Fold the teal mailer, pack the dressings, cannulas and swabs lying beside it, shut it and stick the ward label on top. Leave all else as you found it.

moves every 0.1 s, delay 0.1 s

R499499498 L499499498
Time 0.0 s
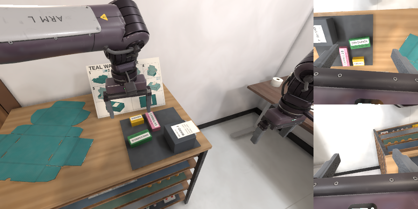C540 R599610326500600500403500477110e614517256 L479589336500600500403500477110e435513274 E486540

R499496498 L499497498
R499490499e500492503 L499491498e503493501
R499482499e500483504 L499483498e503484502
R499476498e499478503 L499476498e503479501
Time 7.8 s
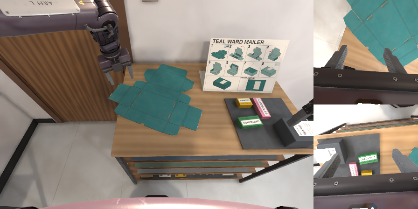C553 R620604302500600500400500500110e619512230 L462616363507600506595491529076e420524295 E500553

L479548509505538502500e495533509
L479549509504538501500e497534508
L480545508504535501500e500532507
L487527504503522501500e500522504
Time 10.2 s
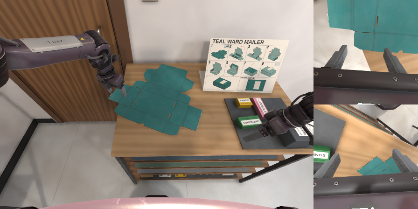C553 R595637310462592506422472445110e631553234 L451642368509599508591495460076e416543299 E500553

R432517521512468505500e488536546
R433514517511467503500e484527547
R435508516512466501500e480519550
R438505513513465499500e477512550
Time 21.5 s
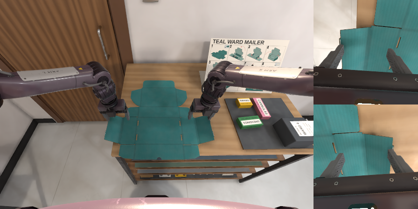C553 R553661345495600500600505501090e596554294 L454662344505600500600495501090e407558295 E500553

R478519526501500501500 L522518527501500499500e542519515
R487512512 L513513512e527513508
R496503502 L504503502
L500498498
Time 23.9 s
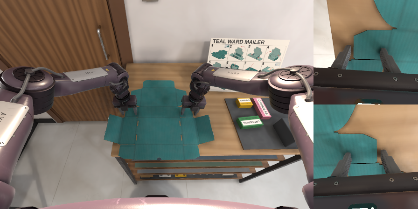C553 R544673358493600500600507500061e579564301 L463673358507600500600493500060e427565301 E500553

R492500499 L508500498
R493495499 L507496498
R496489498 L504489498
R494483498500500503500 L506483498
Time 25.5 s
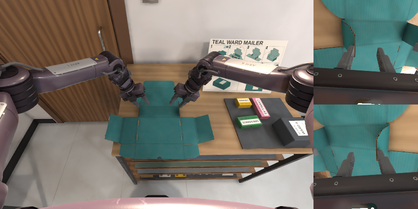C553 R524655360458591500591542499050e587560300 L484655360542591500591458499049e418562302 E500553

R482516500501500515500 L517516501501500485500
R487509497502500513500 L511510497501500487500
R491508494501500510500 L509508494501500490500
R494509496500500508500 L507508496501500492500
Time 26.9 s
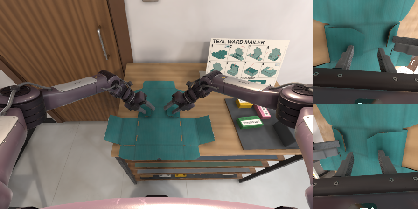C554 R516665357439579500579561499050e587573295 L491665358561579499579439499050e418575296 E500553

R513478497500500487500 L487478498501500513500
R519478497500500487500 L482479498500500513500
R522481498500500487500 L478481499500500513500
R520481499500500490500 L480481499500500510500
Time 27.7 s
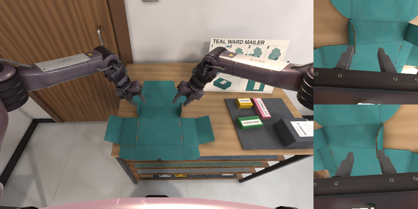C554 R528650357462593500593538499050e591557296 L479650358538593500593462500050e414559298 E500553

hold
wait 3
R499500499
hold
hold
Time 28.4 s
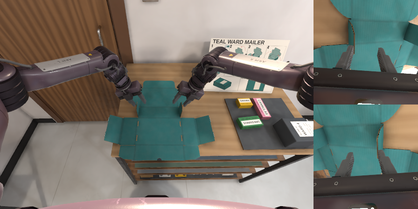C554 R528650357462593500593538499050e591557296 L479650358538593500593462499050e414559298 E500553

R500499498
hold
R498499492500507500500 L500506487500500507520
R495499480501521501500 L499518468500500520500
R494498471502531501500e532509479 L499527459501500525500
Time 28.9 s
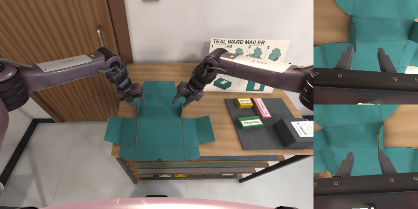C554 R528650355462593504592538491050e593557295 L480653354530595499595470500050e415559298 E500553

R495497469502534502500e527509480 L500532463501500522500
R493497470502534502500e519510484 L499535475500500516500
R492499471502535502500e512508489 L498535489500500508500
R492499472501534502500 L498528497
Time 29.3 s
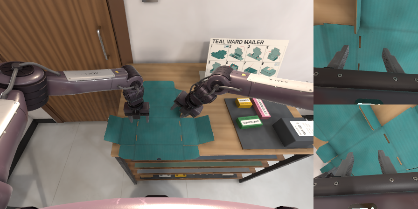C553 R524649343467591525575541448050e605561287 L479667341501600500600499499070e424562302 E500553

R493499471501534502500 L498516498500500500500
R494498469502534501500 L499507499
R495499467502534501500 L500505498
R495501467501533501500 L500507498
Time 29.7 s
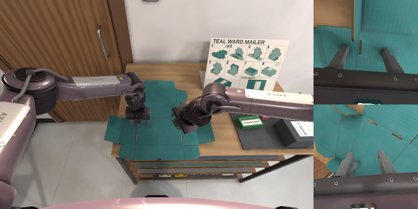C553 R522648329483589541537545419050e606565285 L479673341500600500600500499070e428566302 E500553

R494504467501530501500
R493509464501523501500e462509522
R492516458501513500500e460500523
R493523455500506500500e458496520
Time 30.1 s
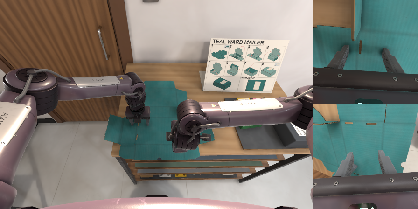C553 R519652314498588547502547412050e593571294 L479673342500600500600500499070e428567302 E500553

R494527457e463507512
R495528469500501499500
R497530485
R499531500
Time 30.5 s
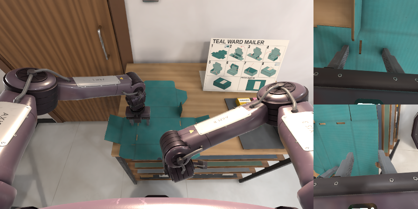C553 R517662299500588547500547412050e577574300 L479673342500600500600500499070e429566303 E500553

R500531509499500500500 L500507498
R501523510
R500509506
R500501502
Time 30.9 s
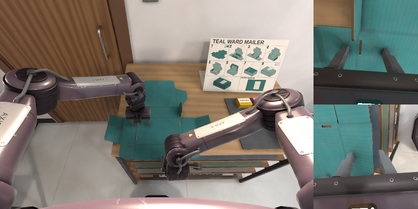C553 R517675301501588547500547412050e578579298 L479673342500600500600500499070e428566303 E500553

hold
hold
R500498504
R500496507e501493502
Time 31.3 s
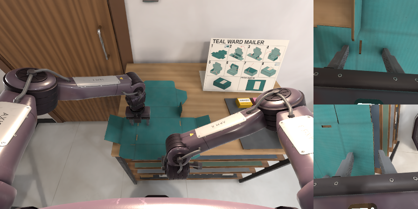C553 R517675301500588547500547412050e579578298 L479673342500600500600500499070e428566303 E500553

R500491506e502491503
R500485503e503492502
R500479505e504491502
R500477509e504489502
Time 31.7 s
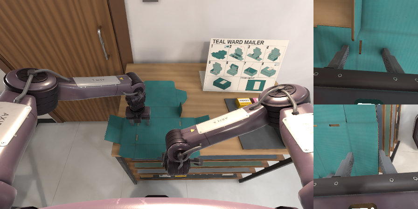C553 R517671304500589546500546411051e579575299 L479673342500600500600500500070e428567303 E500553

R499477513e505487503
R499477517501501501500e506485502
R498479520
R498483523
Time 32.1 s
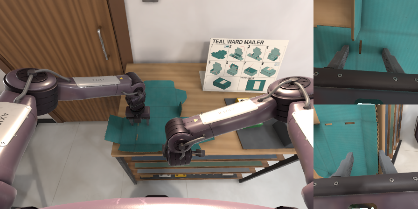C553 R517661309500589546499546411052e581570300 L479673342500600501600500500070e428567303 E500553

R499488525500500500500
R499492525499500500500
R500496526498500500500
R500501527497501501500
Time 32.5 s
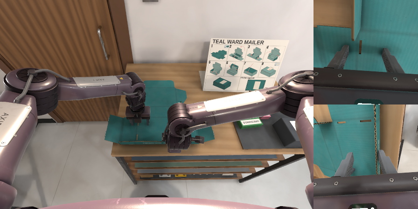C553 R517657318500590544500544410051e584565299 L479673342500600501600500500070e428567303 E500553

R500506526496501501500
R500511524495500500500
R500514521495500500500e496501502
R500516517496500500500
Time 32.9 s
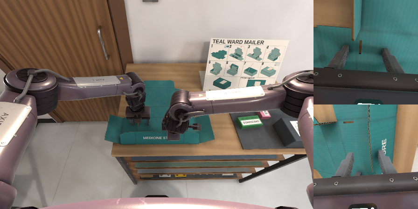C553 R517659328500593538499538407051e585565299 L479673342500600501600500500070e428567303 E500553

R500516513
R501516510
R501518509
R501520509
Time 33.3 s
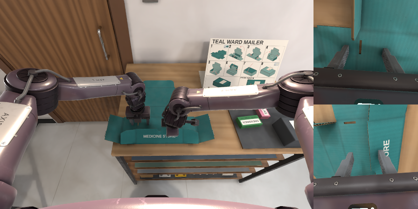C553 R516664333499594533500533406051e583566301 L479673343500600501600500500070e428567304 E500553

hold
R501517507502501500500
hold
hold
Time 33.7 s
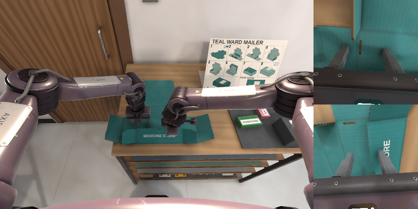C553 R516665335500595532500532405051e583567301 L479673344500600501600500500070e429567304 E500553

hold
hold
hold
hold
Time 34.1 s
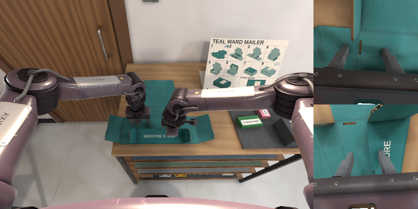C553 R517667334500595532500532405051e582567300 L479673343500600501600500500070e429567303 E500553

hold
R501503500
R501484493500501500500
R502464482498500500503e508483499
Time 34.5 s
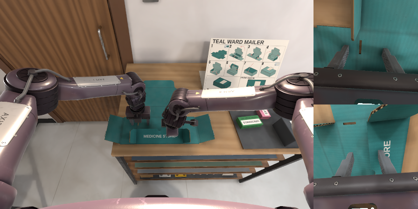C553 R517665333500595533499533405050e583567300 L479673342500600500600500500070e429567303 E500553

R506461471495500500500e514479498
R512471461492500500500e516486494
R519485453492500500500e519484492
R524496448492500500500e520485490
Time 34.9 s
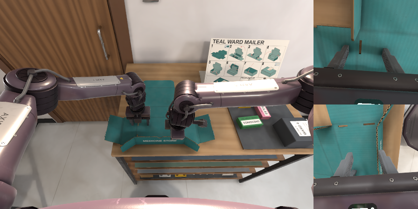C553 R520652319499597524500524403053e589560298 L479673342500600500600500500070e428567302 E500553

R526505449492500499500 Le504501501
R526514453494500499500
R521526465497500500500
R515534477e514526486
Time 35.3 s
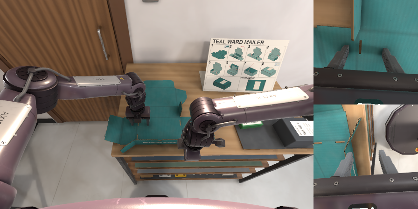C553 R531654300500599515500515401053e598558293 L479673342500600500600500500070e429565303 E500553

R508523489499500500500
R502507496
R500500499
hold
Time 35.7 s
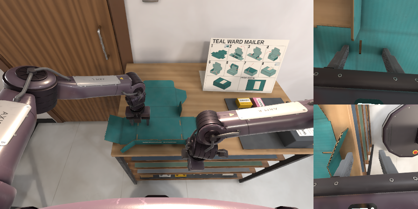C553 R535663294499599514500514401053e602564289 L479673342500600500600500500070e428565303 E500553

hold
hold
R499500501
hold
hold
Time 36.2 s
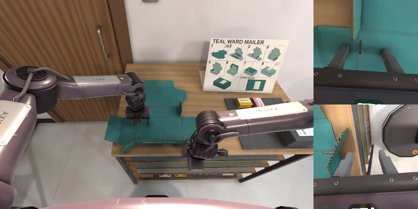C553 R535663294499599514500514401053e603564289 L479673342500600500600500500070e428565303 E500553

hold
R511501506
R522501513500499499500
R522500519
R515499523
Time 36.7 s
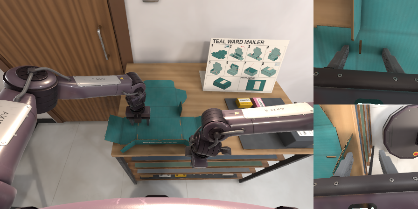C553 R540664297500599514500514401053e607563285 L479673342500600500600500500070e429565303 E500553

R507499525
R501500523
R495500522
R489500521500500500494
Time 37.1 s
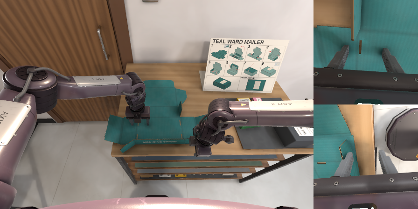C553 R544664307500599514501514401053e608562284 L479673342500600500600500500070e428565303 E500553

R482500519e480499517
R476499517501500500488
R473499511
R472499504500500500479
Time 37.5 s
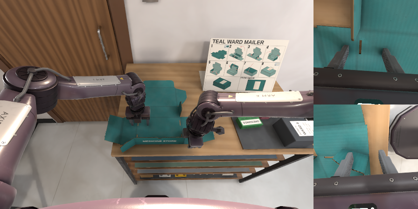C553 R537664316500599514501514401049e600562291 L479673342500600500600500500070e428565303 E500553

R470500498498500500500
R470500494497500500480
R481500495498500500500
R492499499
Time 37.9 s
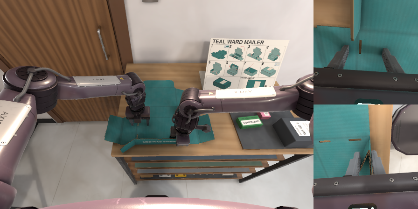C553 R524664316501599511501511401015e590564297 L479673342500600500600500500070e428565303 E500553

hold
hold
R496499502501500501497
R496499502501500501534
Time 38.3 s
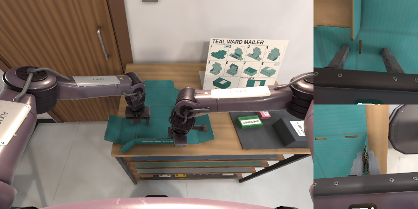C553 R523664315501600509500509400010e588565297 L478673342500600501600500500070e428565303 E500553

R496499504
R497499504
R498499505
R501499505
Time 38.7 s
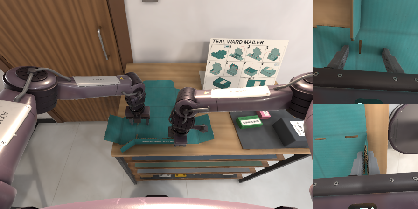C553 R523664316501600509500509400013e588565298 L478673342500600501600500500070e428566303 E500553

R506500502
R510500501
R516500501502500500500
R522500500504500500500e521494490
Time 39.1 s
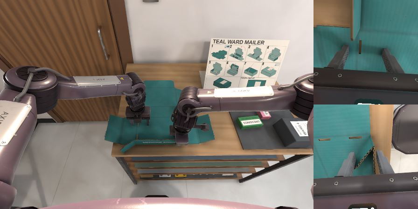C553 R526664317500599510500510401044e591564296 L479673342500600500600500500070e429565302 E500553

R529500500e525494486
R533500503500500501540e526494483 L500503496500500500500
R528503513498500503540 L500486494500497500500
R520507524496499506540 L501466491500491500482
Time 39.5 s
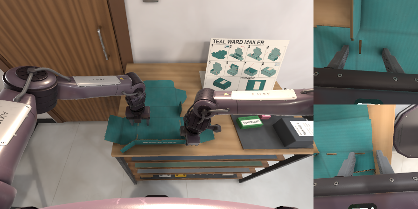C553 R538664318500599513500513401044e601562290 L479673342500600501600500500070e428565302 E500553

R511509528494499509540 L500459486502481499500
R505510527493499511532 L498466479503473499500
R501513521494499510500 L497471476503469498500
R500514515495500508500 L497474474503467498500
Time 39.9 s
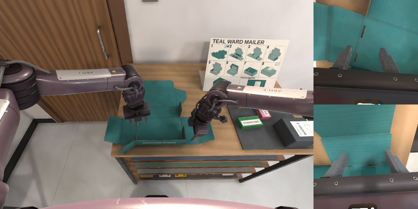C553 R544668329487599504500504400084e604563286 L479659335500600503596499527052e419560300 E500553

R499511507 L497481472502466498500e484492494
R499507501500500501500 L496487469502465498500e490490496
R500507498e495502503 L495493465502465498500e489493496
R500508498500500500500 L495499463502466497500e489496495
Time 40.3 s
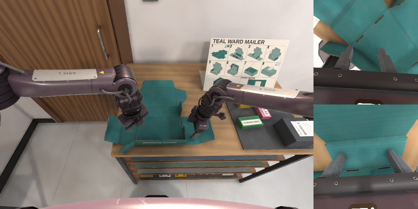C553 R544672334479598500501500400089e603566287 L478649323501600508570494571052e411556297 E500553

L495503463502466496500e489500495
R500508498 L494504463502467496500e493498496
L494508464502471497500e497501498
L495514465501475498500e500511499
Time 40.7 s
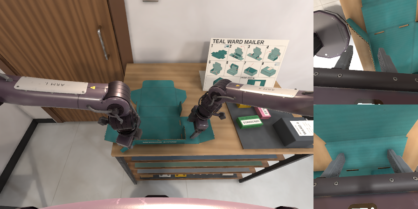C553 R544672335479598500501500400089e602565289 L476649307501599513525488596052e407554296 E500553

L496528472500484498500e502520498
L496537480500493499500
L498525489
L499508496
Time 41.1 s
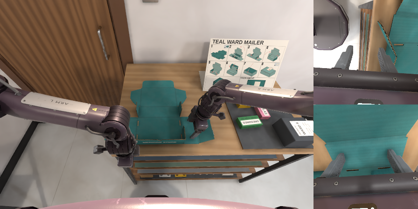C553 R544673335479598500501500400089e602566289 L473662295500599514499486599052e407563295 E500553

hold
hold
hold
hold
L501500501
